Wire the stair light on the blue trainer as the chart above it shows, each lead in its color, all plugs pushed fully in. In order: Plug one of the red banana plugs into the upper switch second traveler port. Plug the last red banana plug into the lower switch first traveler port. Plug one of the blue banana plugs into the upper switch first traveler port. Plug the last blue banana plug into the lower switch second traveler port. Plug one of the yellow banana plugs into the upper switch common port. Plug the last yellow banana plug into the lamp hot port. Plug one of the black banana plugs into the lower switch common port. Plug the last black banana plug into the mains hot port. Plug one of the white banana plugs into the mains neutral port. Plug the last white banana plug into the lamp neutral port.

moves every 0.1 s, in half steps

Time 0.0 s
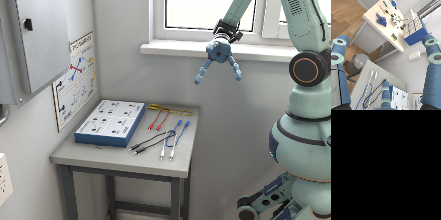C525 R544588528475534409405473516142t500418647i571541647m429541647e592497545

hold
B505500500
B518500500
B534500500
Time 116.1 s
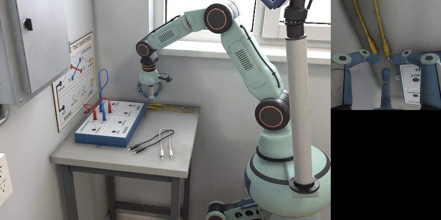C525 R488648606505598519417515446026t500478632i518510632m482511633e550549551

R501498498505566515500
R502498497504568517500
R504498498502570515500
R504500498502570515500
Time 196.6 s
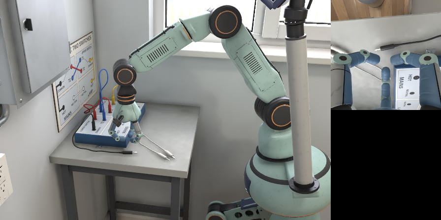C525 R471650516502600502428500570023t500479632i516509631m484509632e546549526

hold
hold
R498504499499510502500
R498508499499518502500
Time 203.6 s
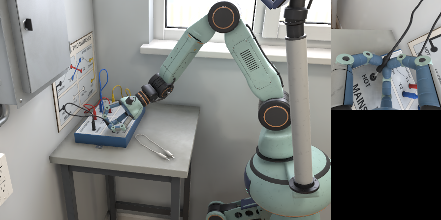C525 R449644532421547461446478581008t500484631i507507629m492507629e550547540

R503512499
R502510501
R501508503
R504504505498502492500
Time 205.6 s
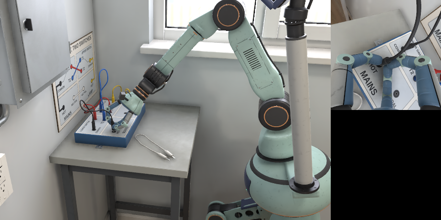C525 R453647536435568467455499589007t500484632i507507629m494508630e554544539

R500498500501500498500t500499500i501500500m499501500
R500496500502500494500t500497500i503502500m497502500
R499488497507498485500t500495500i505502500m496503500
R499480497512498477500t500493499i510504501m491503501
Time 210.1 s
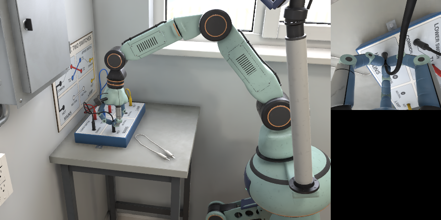C525 R455645537491599495454500589006t500488632i509505632m491506633e542552534

Rt500503498i496498497m504498497
Rt500499500i501501500m499501500
R500498500t500496500i503502500m497502500
Rt500494500i505503500m495503500
Rt500484501i515509500m484509499
Rt500481505i524514511m476514510
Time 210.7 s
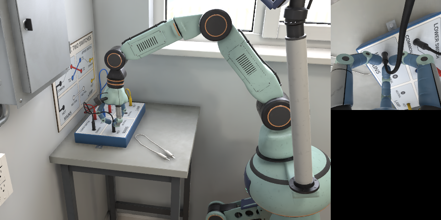C525 R455645537491599495454500589019t500481632i514508632m486509633e542552534

Rt500480511i520512511m479512511
Rt500486510i514508509m486507509
Rt500492506
Rt500495502
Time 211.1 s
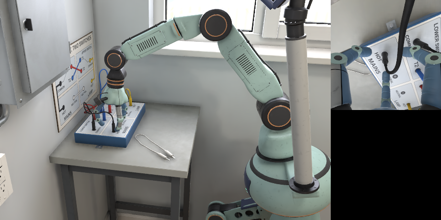C525 R455645537491599495454500589064t500460643i535520643m465520643e542552534

Rt500498500
hold
hold
hold
R500498500
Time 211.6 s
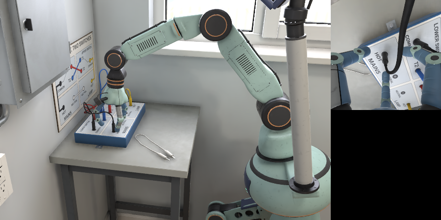C525 R455645537491599495454500589066t500458643i535521643m465520643e542552534

R500496500
R501488503502500501500
R503480507501500506500
R512470515501502510500
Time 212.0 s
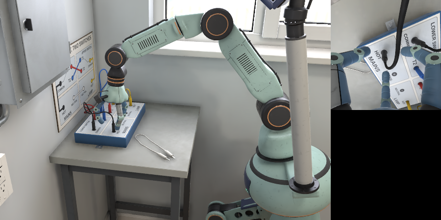C525 R455643537489599496454499589066t500458643i535521643m465520643e544551534

R519462526502502515500
R524454537505500522500
R529450544506500525500
R534446550504502527500
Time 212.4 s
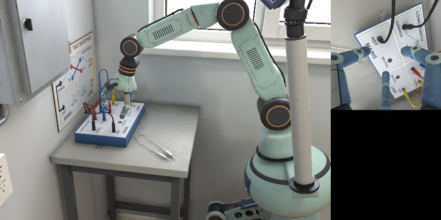C525 R460633545474596499455489589066t500458643i535521643m465520643e557542535

R537446547503504528500
R543452530498512518500
R550464503491526504500
R552486474483540508500
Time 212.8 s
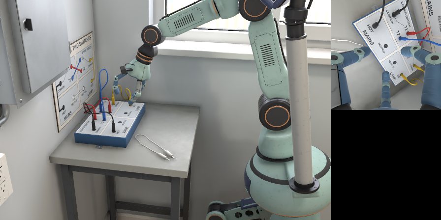C525 R469622551461592500467486593066t500458643i535521643m465520643e574536533

R554504452477552518500
R553514443475552520500
R548520440475546517500t500503497i495497493m505497493
R541522443476540508500t500509493i490494489m510494489
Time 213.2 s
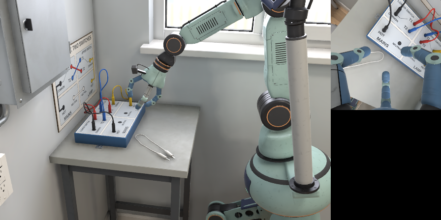C525 R480625539448586502505501600064t500459643i534520642m466520642e590532531

R536522447477536499500t500513490i490494490m510494490
R534524446476536485500i491495495m509495495
R536528440474538469500t500506496i492495499m508496499
R533528440475540458500i496497500m505497500
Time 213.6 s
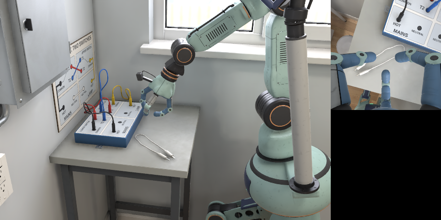C525 R489630527457590500534516593037t500472633i523513633m477513633e591532532

R532530442479542451500t500503500i496498500m504498500
R529534443481544448500t500505500i498499500
R528538444484544450500t500500499i497498499m503498499
R526544452489542458500t500501497i493496496m507496496
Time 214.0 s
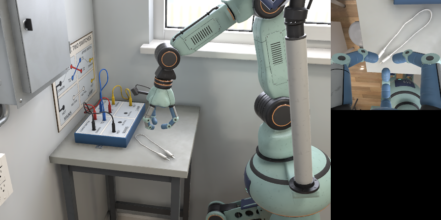C525 R496638514491600495567509573029t500476633i519511633m481511633e577535531

R522548462494536468500t500501499i498499499m502499499
R513544475497522482500t500506498i495497497m505497497
R508538488t500501501i502501501m498501501
R503528495498502499500t500502501i503502502m497502502
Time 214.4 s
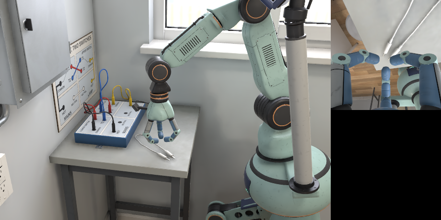C525 R500648509505600493580500560020t500479631i514508630m486508630e567538529

R501518498
hold
hold
hold
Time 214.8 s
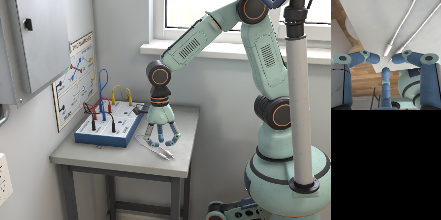C525 R500650508506600493580500560026t500479632i518511632m482511633e566538529

R501510503
R501520503
R502528504502498501500
R504530505
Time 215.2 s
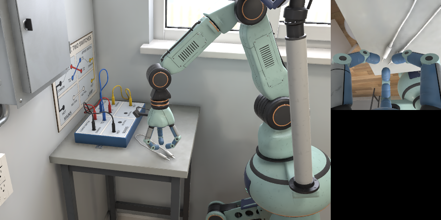C525 R500654509505600493580500560026t500479632i518511633m482511633e564539528

R505532503502500501500
R503532502
R503530502502500501500
R503528502
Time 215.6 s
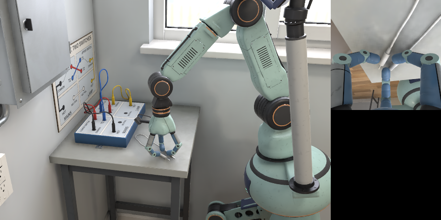C525 R501661510505600494580500560026t500479632i518511633m482511633e561540528

R502520501
R499512502t500505500i496497500m504497500
R499508502
R500506500t500505500m505497500
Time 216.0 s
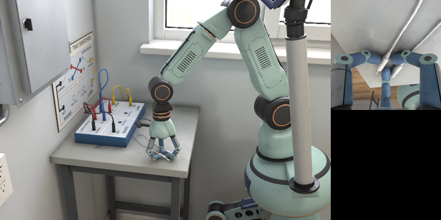C525 R501664510504600495580500560020t500482632i515509632m484509633e559541527

R501506498t500504500i497498501m505497500
Rt500498500i499499501
Ri501501501m505497499
Rm505497499
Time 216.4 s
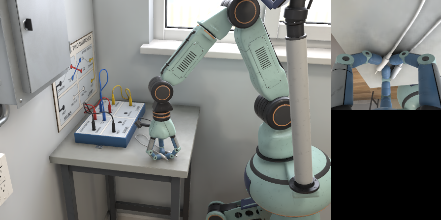C525 R501664510504600495580500560016t500482632i514508632m488507633e559541527

Rt500503499i498499499m502498498
Rt500506497i494496497m505497495
Rt500509496i490494495m508495493
Rt500508496i491494495m509494493
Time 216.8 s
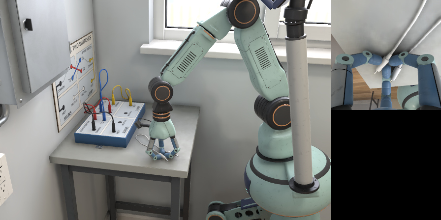C525 R501664510504600495580500560011t500484631i511507630m491507630e559541527

hold
Rt500508496i494495496
Rm506493495
R502494501t500509496
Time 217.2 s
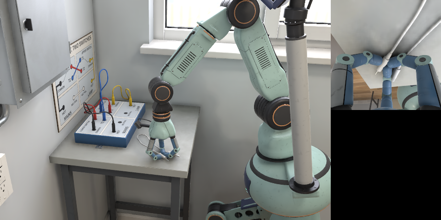C525 R501664510504600495580500560008t500484631i508507629m494507630e559541527

R502486501i494494495m507493494
R500480500
R498476499499498502500
R495462504496490507500
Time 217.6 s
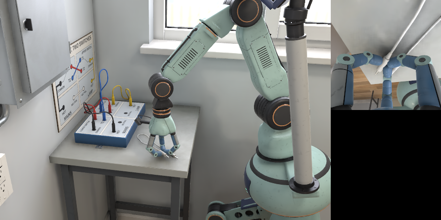C525 R501660510504600494579500561007t500485632i508507630m494507630e562540528

R489448510494480513500
R481448519494468520500
R472458525493460526500
R466466531491458530500
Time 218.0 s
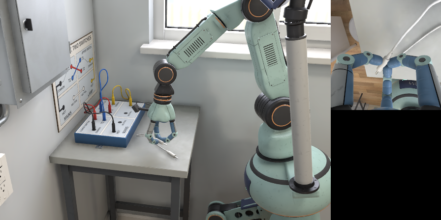C525 R498650513493599490566512574007t500485632i508507630m494507630e571536530

R464474531493460529500
R462478533498462529500
R464480531499466528500
R464482531500468526500
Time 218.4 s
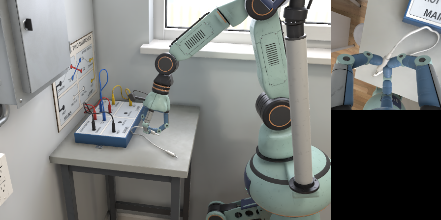C525 R489645519477595481537526589007t500485632i508507630m494507630e575535532

R465484530503470525500
R465486530503470525500
R466486531503472525500
R466486531504472527500
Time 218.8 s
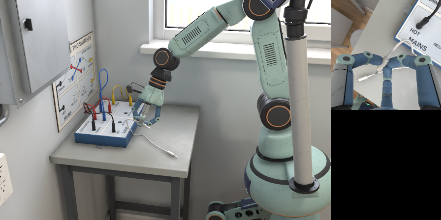C525 R480640526462589475507530595007t500485632i508507630m494507630e574535532

R466488528504472527500
R465488530506474528500
R464488531506474528500
R465490530508474529500
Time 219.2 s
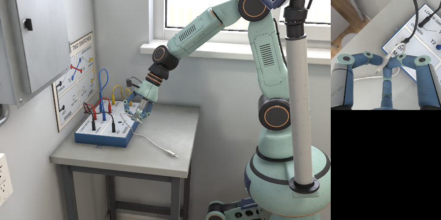C525 R472637533451581469482525595007t500485632i508507630m494507630e571536534

R464490531510474530500
R464490531510476530500
R462492530511476531500
R462494530512476534500
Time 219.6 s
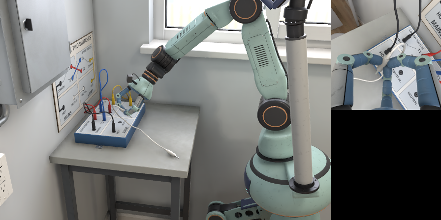C525 R463635539440572464460512591007t500485632i508507630m494507630e566538537

R464496531514476535500
R465500532515476536500
R467504529517478537500
R473510523515482533500
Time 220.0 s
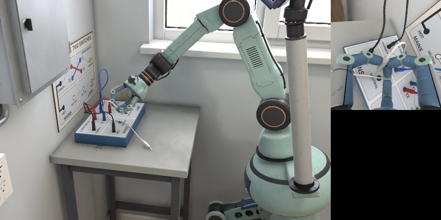C525 R455634546430559460444489582007t500485632i508507630m494507630e559542541

R479516518513486527500
R485524512508490517500
R490530508503496507500
R495524504
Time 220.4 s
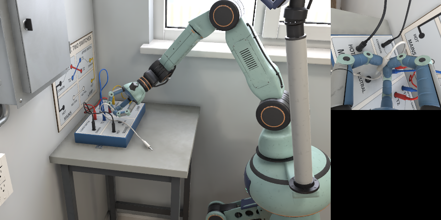C525 R452639549425551458440476577007t500485632i508507630m494507630e553546545

R499516502
R500508500
hold
hold
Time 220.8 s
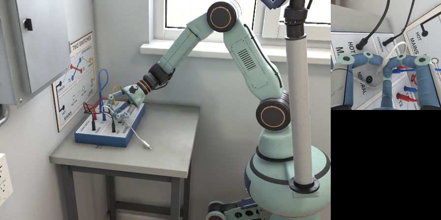C525 R451641549425551458440476577007t500485632i508507630m494507630e551547546

hold
hold
hold
R508506505496504495500
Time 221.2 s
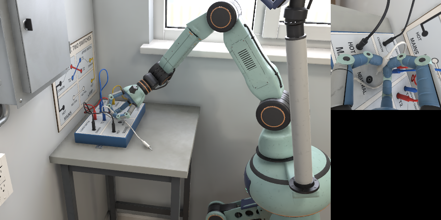C525 R451641549425551458440476577007t500485632i508507630m494507630e551547546

R515510510492508490500
R512510508493506493500
R508510503
R504512500
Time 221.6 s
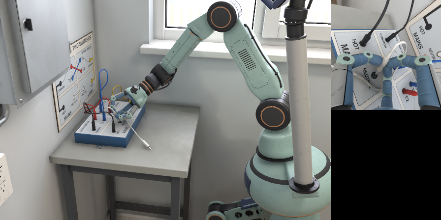C525 R454643551426553458443482580007t500485632i508507630m494507630e552547546

R502512501
R500510500
R502508501501500498500
R504504505500502493500
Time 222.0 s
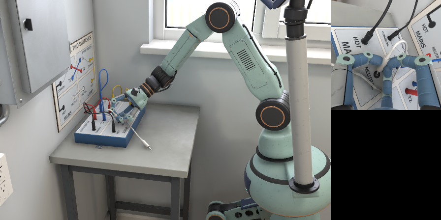C525 R454646551426553459442483580007t500485632i508507630m495507630e551548547

R504500509496506488500
R506498513495510485500
R508498517496510483500
R510500518496510483500
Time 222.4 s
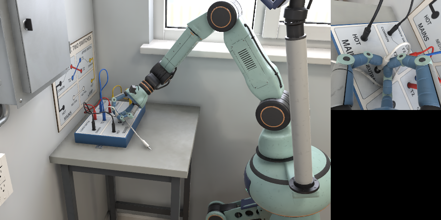C525 R456646553430560461446491584007t500485632i508507630m495508630e552547546

R508502514495510482500
R505506508495510482500
R502508504497508486500
R501510503498506489500
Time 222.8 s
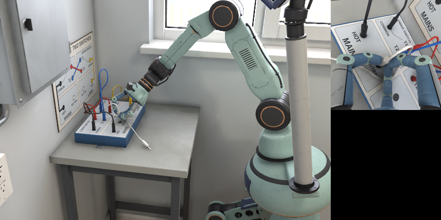C525 R457646555434566463451500587007t500484632i508507630m496508630e553546546

R499510502498504492500t500510494i493494495m504491494
hold
hold
Rm506492494
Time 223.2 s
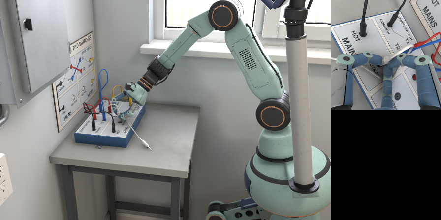C525 R457647556436568464453503588007t500484632i508507630m496508630e553546546

hold
hold
R503502499t500510495m505492495
R504502500t500509495i494494496m504492495
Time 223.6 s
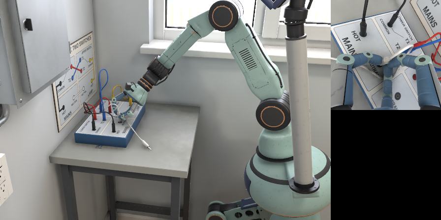C525 R457647556436568464453503588007t500484632i508507630m496508630e553546546

hold
R503502499t500509495
R503504499i494495496
R500506500
